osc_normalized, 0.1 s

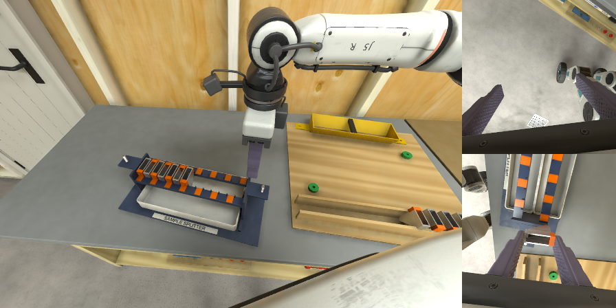R 393 -157 198, -1 0 -100, 88 -48 0, 51. L 180 450 235, 0 0 -100, 29 -96 0, 128. Base. Head -17 48. Camera 145 -23 541, 63 -20 -75, -30 -96 0

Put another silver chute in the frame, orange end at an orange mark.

[0.054, 0.134, 0.022, -0.003, -0.010, -0.013, 0.36, 0.000, 0.000, 0.000, 0.000, 0.000, 0.000, -1.00, 0.000, 0.000, 0.000, 0.000, 0.000]
